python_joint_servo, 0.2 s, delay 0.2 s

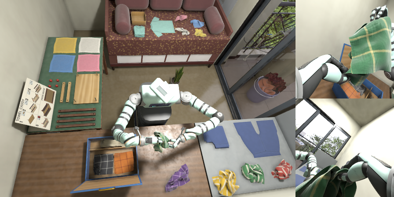R joints 97 51 -12 79 145 -90 18, 502 -91 556, -5 71 -70, 23 69 68, 0, tips 13 30 106, 18 42 105, 3 42 106. L joints 102 71 -73 120 94 -10 86, 481 -19 358, -27 -91 -33, -94 33 -13, 0, tips 10 -33 105, 18 -41 105, 4 -43 106. Torso joints 164. Base. Camera 718 -289 1580, -44 13 -89, 10 99 9
right.servo_j([1.696, 0.883, -0.213, 1.376, 2.536, -1.565, 0.322])
right.gripper.move(0.000)
right.move_thumb(0.013, 0.030, 0.106)
right.move_index(0.018, 0.042, 0.105)
right.move_middle(0.003, 0.042, 0.106)
left.servo_j([1.777, 1.244, -1.274, 2.090, 1.644, -0.182, 1.507])
left.gripper.move(0.000)
left.move_thumb(0.010, -0.033, 0.105)
left.move_index(0.018, -0.041, 0.105)
left.move_middle(0.004, -0.043, 0.106)
torso.move(0.164)
base.move(0.000, 0.000, 0.000)

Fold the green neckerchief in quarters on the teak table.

right.servo_j([1.635, 0.933, -0.236, 1.469, 2.484, -1.493, 0.428])
right.move_thumb(0.015, 0.053, 0.097)
right.move_index(0.016, 0.028, 0.099)
right.move_middle(0.004, 0.033, 0.102)
left.servo_j([1.847, 1.341, -1.282, 2.127, 1.607, -0.324, 1.525])
left.move_thumb(0.014, -0.054, 0.097)
left.move_index(0.016, -0.029, 0.099)
left.move_middle(0.004, -0.036, 0.102)
